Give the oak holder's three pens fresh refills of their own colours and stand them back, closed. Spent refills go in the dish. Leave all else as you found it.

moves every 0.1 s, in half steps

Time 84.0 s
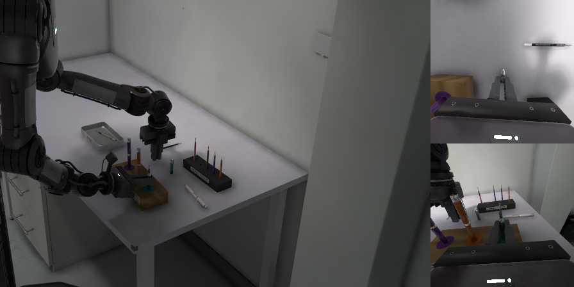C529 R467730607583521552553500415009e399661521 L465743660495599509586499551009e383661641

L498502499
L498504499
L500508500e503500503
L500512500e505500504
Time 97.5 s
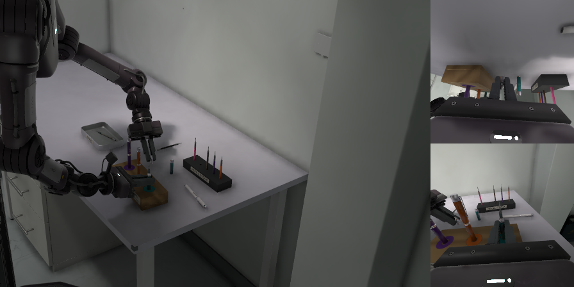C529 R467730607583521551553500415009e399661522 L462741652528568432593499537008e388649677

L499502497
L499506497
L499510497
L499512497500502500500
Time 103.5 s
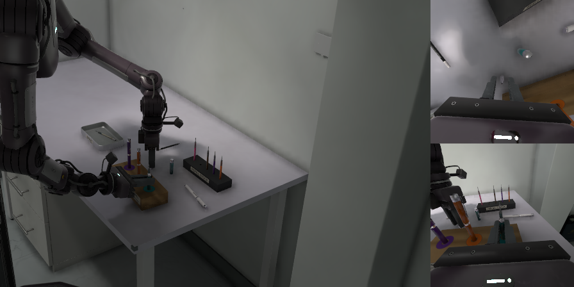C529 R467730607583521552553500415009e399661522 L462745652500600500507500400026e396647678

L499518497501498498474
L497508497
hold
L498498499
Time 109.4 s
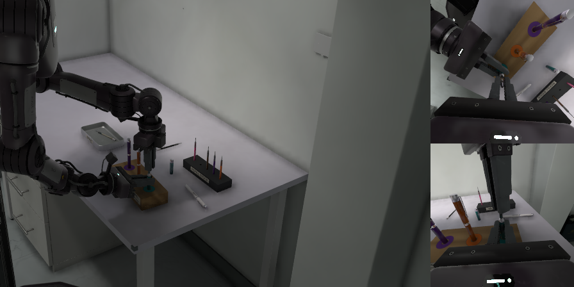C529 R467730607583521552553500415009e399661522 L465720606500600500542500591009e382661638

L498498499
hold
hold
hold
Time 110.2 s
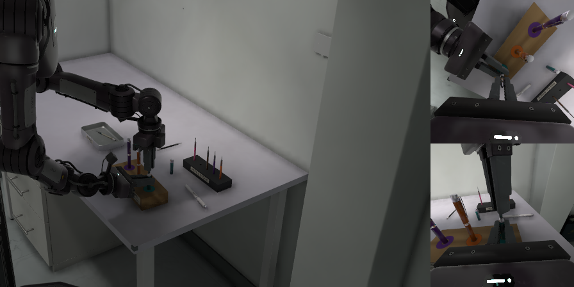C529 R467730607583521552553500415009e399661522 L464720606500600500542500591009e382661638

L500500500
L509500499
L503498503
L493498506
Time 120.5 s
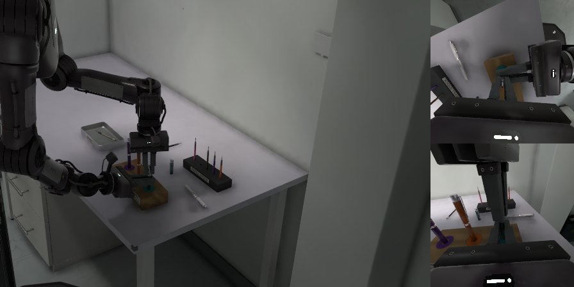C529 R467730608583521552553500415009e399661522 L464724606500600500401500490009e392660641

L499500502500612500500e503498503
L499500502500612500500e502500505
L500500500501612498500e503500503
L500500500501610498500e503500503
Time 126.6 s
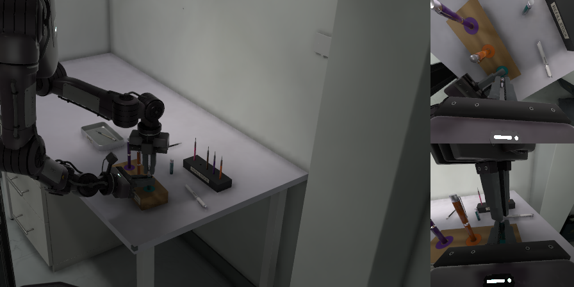C529 R467730607583521552553500415009e399661522 L464723606500600500598500480009e386660631

L497500501500618500500
L497500501500616500500
L498500499500616500500
L498500499500618500500
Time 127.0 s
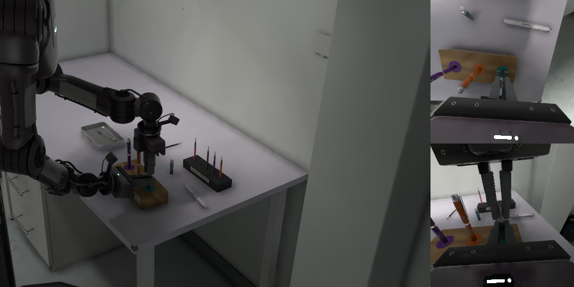C529 R467730607583521552553500415009e399661522 L464723606500600500545500411009e382661636

L498500499500618500500
L497500501500618500500
L497500501500616500500
L497500501500616500500
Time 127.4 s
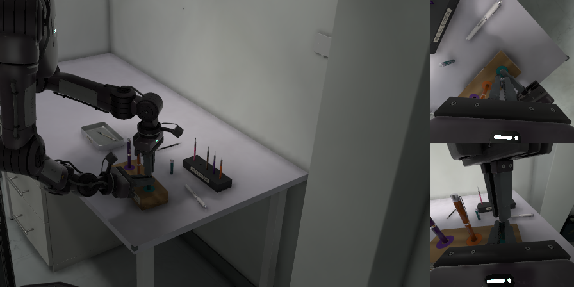C529 R467730607583521552553500415009e399661522 L464723606500600500459500409009e380661637

L497500501500618500500
L497500501500618500500
L497500501503616499500
L499500502503616499500
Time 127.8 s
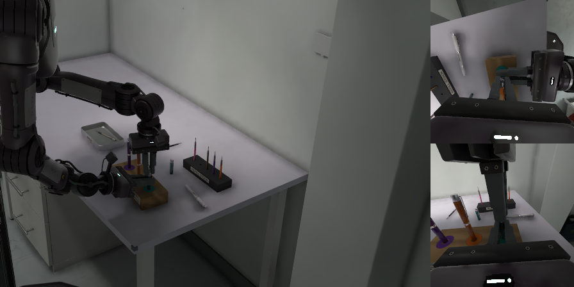C529 R467730607583521552553500415009e399661522 L464723606500600500403500475009e380661639

L499500502500618500500
L499500502500618500500
L499500502502618501500
L499500502503618499500
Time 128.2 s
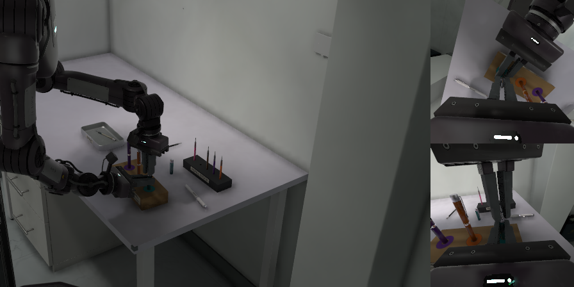C529 R467730608583521552553500415009e399661522 L464723606500600500421500561009e384661639

L499500502501616498500
L499500502500616500500
L501500503500618500500
L502500501500618500500e533496510
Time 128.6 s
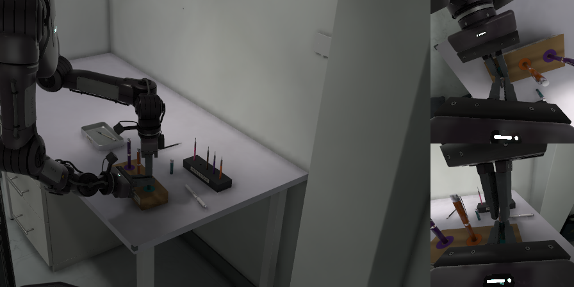C529 R467730608583521552553500415009e399661522 L464723606500600499498501600009e390660640

L500500500501616498500e518498509
L500500500501616498500e510498508
L500500500500610500500e517496511
L500500500500568500500
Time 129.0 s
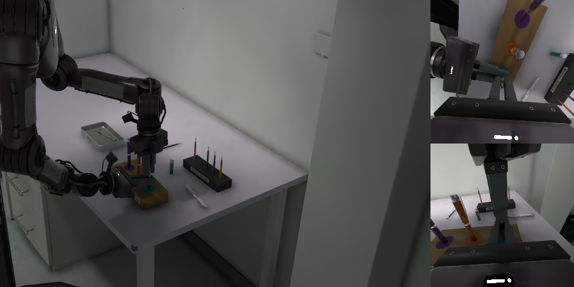C529 R467730607583521552553500415009e399661522 L464723606500600500575500566009e393660641

hold
hold
L498498499500500500500
hold
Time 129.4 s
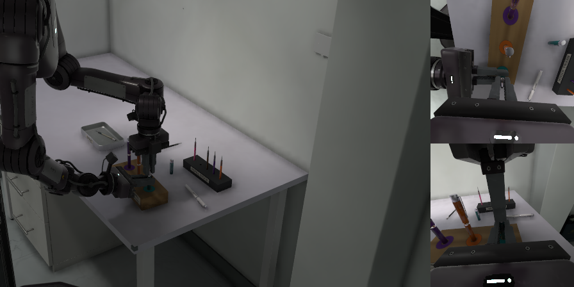C529 R467730607583521552553500415009e399661522 L464723606500600500582500557009e395659642

hold
hold
L498498499500498500510
L498498499500498500507
L498500499500500500500
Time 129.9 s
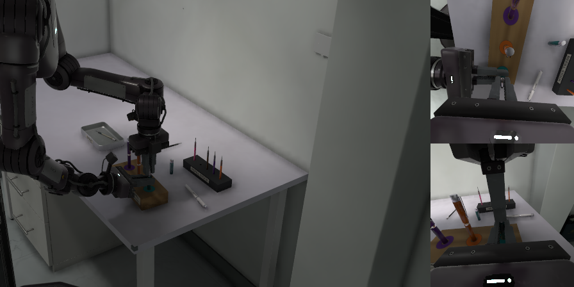C529 R467730607583521552553500415009e399661522 L464723606500600500581500558009e394659642

hold
hold
L500498500
L500498500500496500500
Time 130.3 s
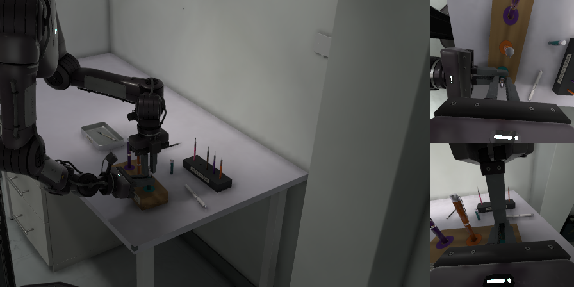C529 R467730607583521552553500415009e399661522 L464723606500600500582501558016e395659642

L498498499501460498500
L499498497501412498500
L498498499500388500500
L498498499500384500500
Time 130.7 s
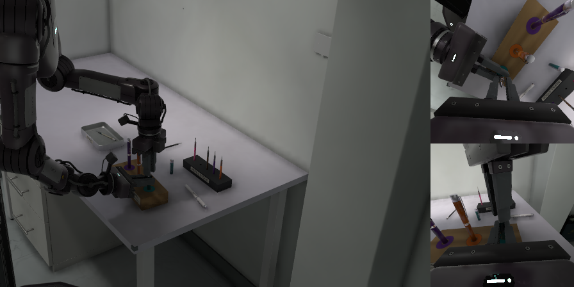C529 R467730607583521552553500415009e399661522 L464723606500600500539500592016e390660640

L498498499500382500500
L497498501501382498500
L498500499501382498500
L498500499500384500500
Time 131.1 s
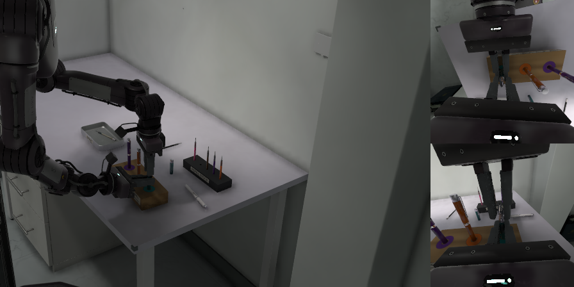C529 R467730607583521552553500415009e399661522 L464723606500600500452500588016e384661639

L498498499500384500500
L498498499501382498500
L498500499501382498500
L500500500500384500500
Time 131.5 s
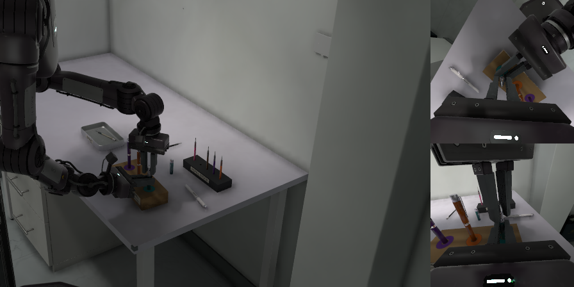C529 R467730607583521552553500415009e399661522 L464723606500600500402500518016e380661639

L500498500500384500500
L498498499500382500500
L498498499500382500500
L498500499500382500500
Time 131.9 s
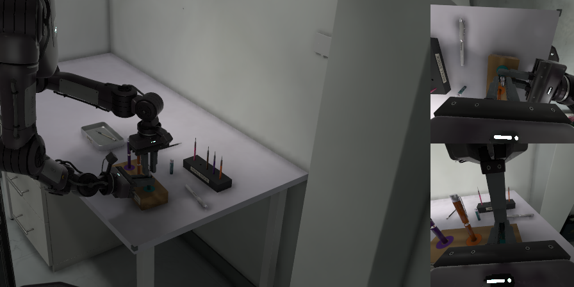C529 R467730607583521552553500415009e399661522 L464723606500600500425500434016e380661638

L498500499500382500500
L498498499500384500500
L498498499500384500500e519500484
L499500502500382500500
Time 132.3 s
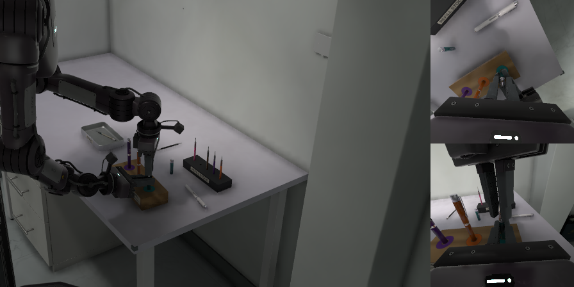C529 R467730607583521552553500415009e399661522 L464723606500600500504500400016e382661635

L500498500500382500500
L497498501502382501500
L498498499502382501500
L497500501500382500500
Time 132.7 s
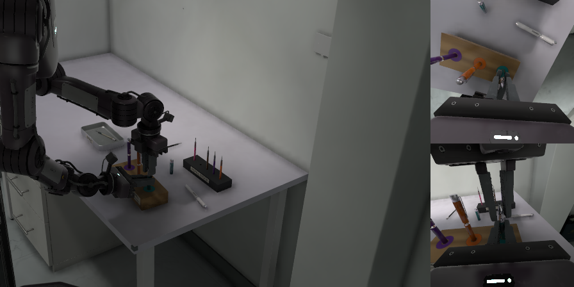C529 R467730607583521552553500415009e399661522 L464723606500600500581500441016e386660631

L498500499500384500500e508496478
L498498499500384500500e503498497
L497498501500382500500e502500501
L497500501500384500484e501500498
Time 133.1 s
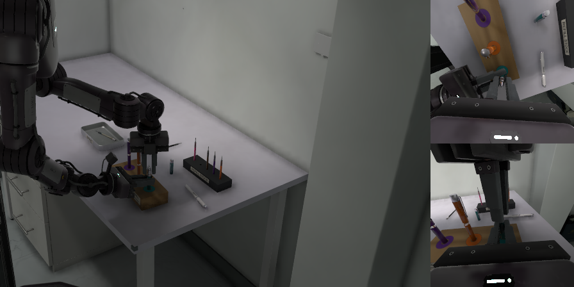C529 R467730607583521552553500415009e399661522 L464723606500600500597500526016e387660628

L497500501500422500500
L497498501500470500500
L498498499
hold
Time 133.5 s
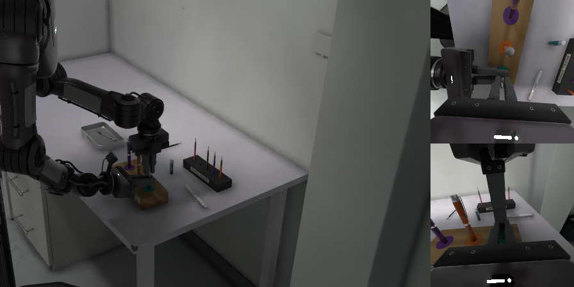C529 R467730607583521552553500415009e399660522 L464723606500600500582500558009e387660627

hold
L500498500500504500500
L500498500500540500500
L500498500501588498500
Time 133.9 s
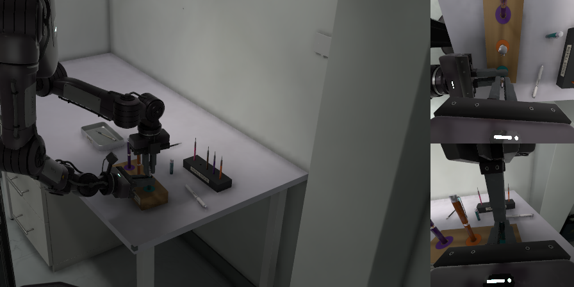C529 R467730607583521552553500415009e399660522 L464723606500600500592500539009e387660629

L497498501501612498500
L497498501500618500500
L498500499500618500500
L498500499500616500500
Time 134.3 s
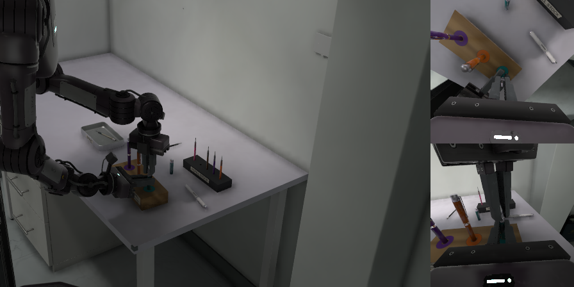C529 R467730607583521552553500415009e399660522 L464723606500600500588500452009e383661634

L498498499500616500500
L498498499500618500500
L498498499500618500500
L497498501500616500500
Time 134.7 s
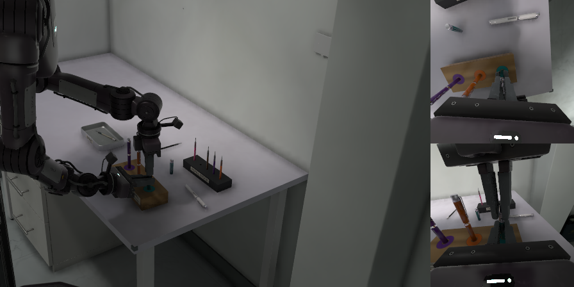C529 R467730607583521552553500415009e399660522 L464723606500600500518500402009e380661637

L497498501500616500500
L497498501500618500500
L497500501500618500500
L497500501502616501500
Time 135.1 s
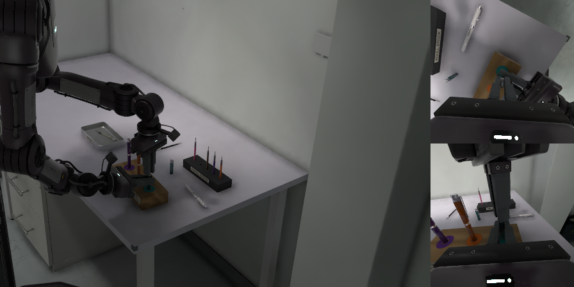C529 R467730607583521552553499415009e399660522 L464723606500600500434500425009e380661638

L497498501502618501500
L499498502500618500500
L499498502500616500500
L499498502502616501500
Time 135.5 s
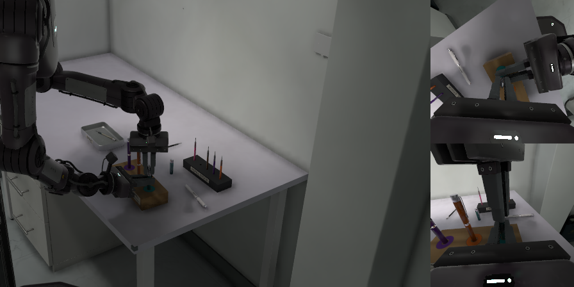C529 R467730608583521552553500415009e399660522 L464723606500600500400500504009e382661638

L499498502503618499500
L499500502501618498500
L499500502500618500500
L499498502502616501500
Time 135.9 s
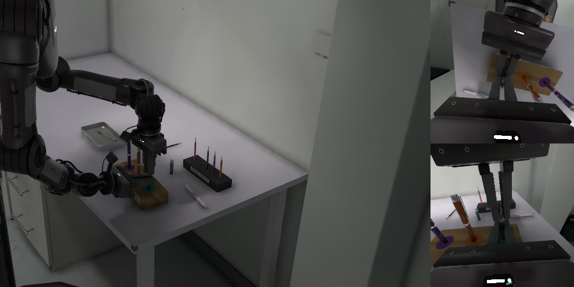C529 R467730608583521552553500415009e399660522 L464723606500600500441500581009e387660639

L499498502502618501500
L500498500500618500500e526496510
L500498500500616500500e511498506
L497498501500618500500e502500501
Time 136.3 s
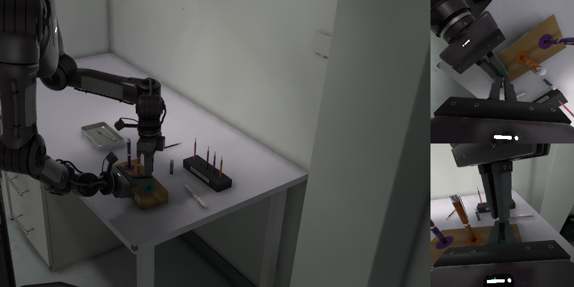C529 R467730607583521552553500415009e399660522 L464723606500600500526500596009e392660641

L499498502500618500500e504500501
L500498500500614500500e513500505
L500498500500578500500
hold
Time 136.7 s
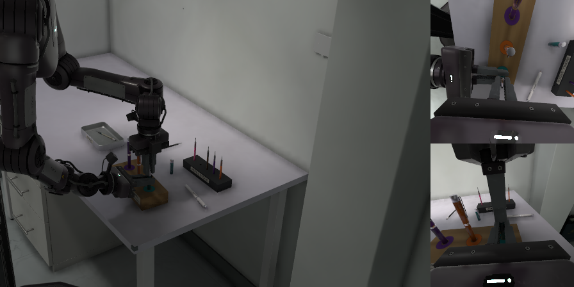C529 R467730607583521551553500415009e399660522 L464723606500600500581500558009e394659642

L498500499500506500500
L498498499
L498498499501500498510
L500498500501498498507
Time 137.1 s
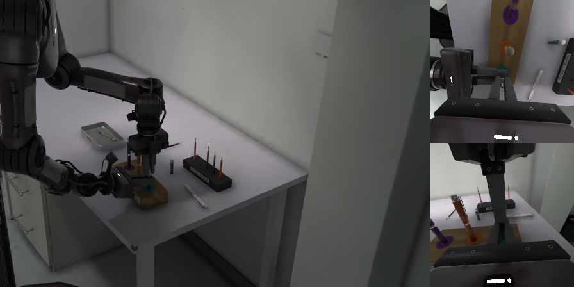C529 R467730607583521552553500415009e399660522 L464724606500600500582500557009e394659643

hold
hold
L498500499500496500500
L498498499500460500500
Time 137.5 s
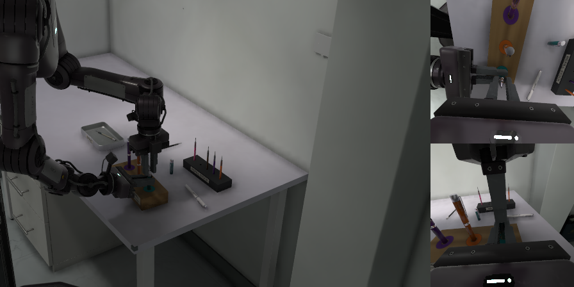C529 R467730607583521552553500415009e399660522 L464723606501600500578500562016e395659643

L496498499500414500500e466508477
L496498499500388500500
L496498499500382500500
L498498499500384500500
